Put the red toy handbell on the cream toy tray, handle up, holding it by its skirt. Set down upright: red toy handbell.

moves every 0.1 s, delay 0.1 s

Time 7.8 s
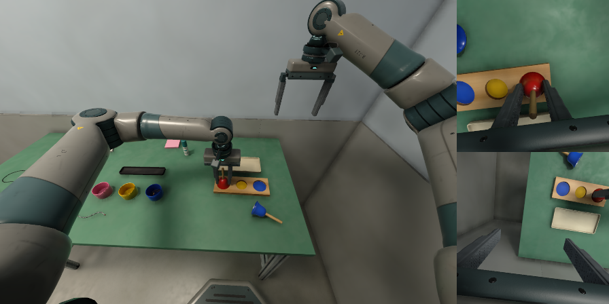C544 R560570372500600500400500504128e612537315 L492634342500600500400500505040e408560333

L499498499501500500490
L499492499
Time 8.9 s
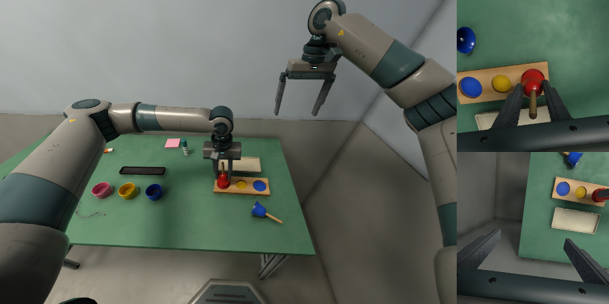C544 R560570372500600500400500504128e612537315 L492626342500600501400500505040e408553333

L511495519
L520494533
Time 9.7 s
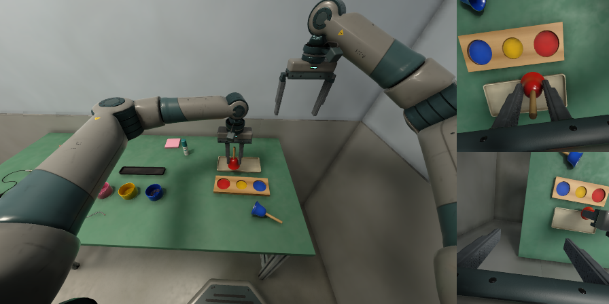C544 R560570372500600500400500504128e612537315 L506625365500600499400500505040e428555337

L511528519
L504524508501500500500
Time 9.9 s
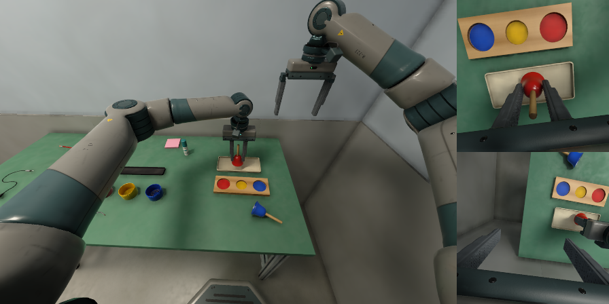C544 R559570372500600500400500504128e612538315 L509628370500600499400500505040e430556337

L501516502
L499508500
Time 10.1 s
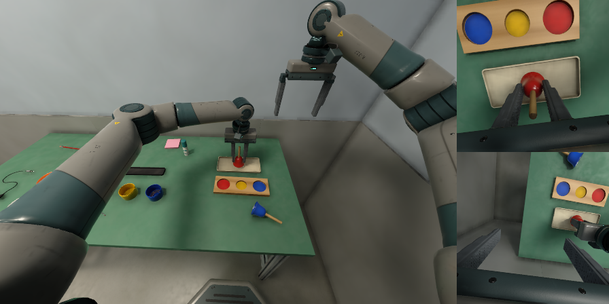C544 R560571372500600500400500504128e612538315 L510634372500600500400500505040e433559337

hold
hold
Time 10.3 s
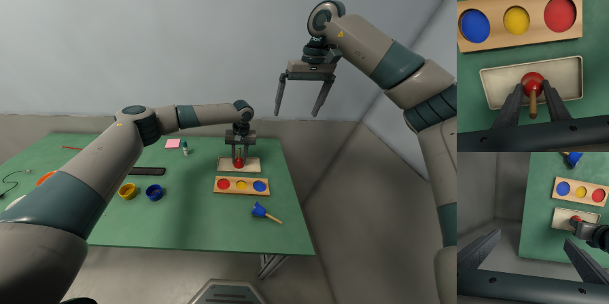C544 R560571372500600500400500504128e612538315 L510636372500600500400500505040e433560337

hold
L500500499500500500536
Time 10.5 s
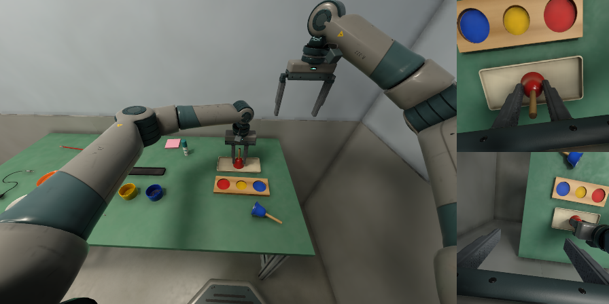C544 R560571372500600500400500504128e612538315 L510636372500600500400500505040e433560337

hold
hold
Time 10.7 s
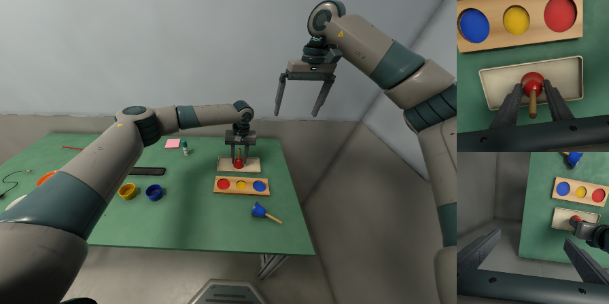C544 R560571372500600500400500504128e612538315 L510636372500600500400500505075e433560337

hold
L499493499
L499484499
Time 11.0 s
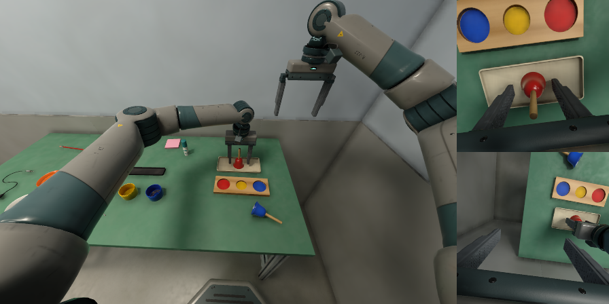C544 R560571372500600500400500504128e612538315 L510636372500600500400500505076e433560337

L499471499
L499459499
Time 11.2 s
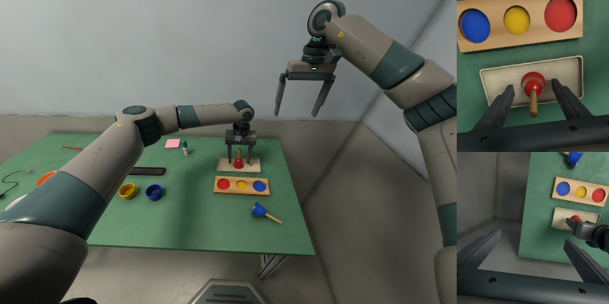C544 R560571372500600500400500504128e612538315 L510634372500600500400500505076e433558337

L499450499
L499445499e502470500
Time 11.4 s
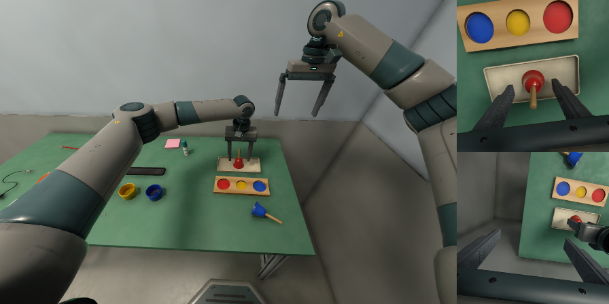C544 R560571372500600500400500504128e612538315 L510627372500600500400500505076e433554337

L499445499e502468499
L499446499
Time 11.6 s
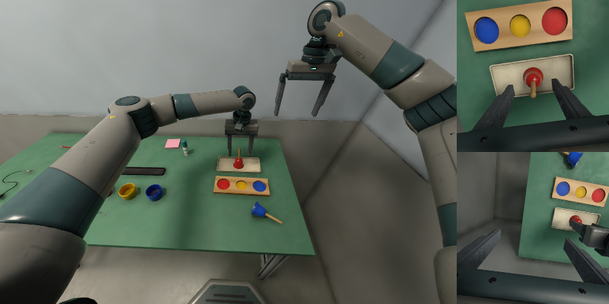C544 R560571372500600500400500504128e612538315 L510620372500600500400500505076e432552337

L499452499
L499460499
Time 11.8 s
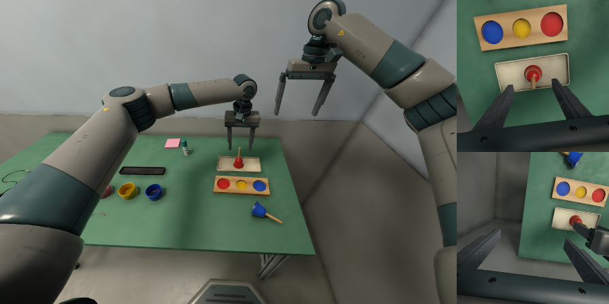C544 R560570372500600500400500504128e612537315 L510609372500600500400500504076e433543337

L499472499
L499484499
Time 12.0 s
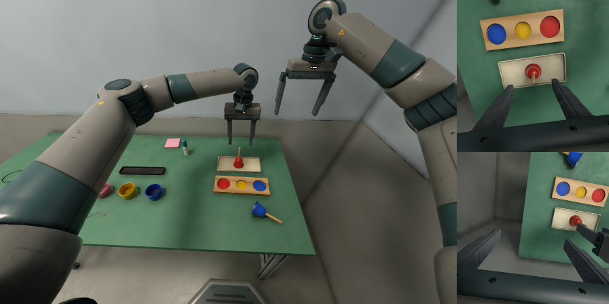C544 R560570372500600500400500504128e612537315 L510602372500600500400500504076e433540336

hold
hold
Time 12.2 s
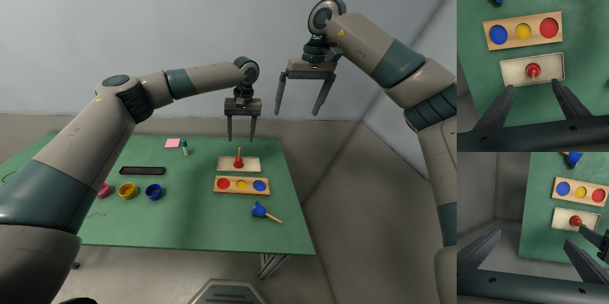C544 R560570372500600500400500504128e612537315 L510600372500600500400500505076e433540336

hold
hold
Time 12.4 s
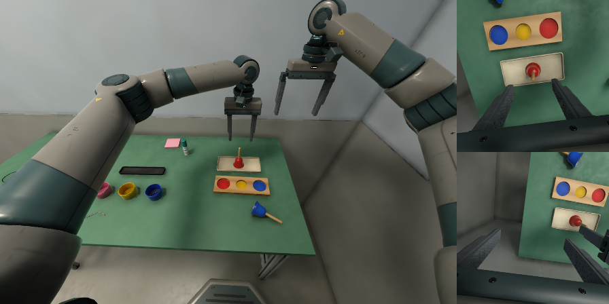C544 R560570372500600500400500504128e612537315 L510600372500600500400500505076e433539336

hold
hold
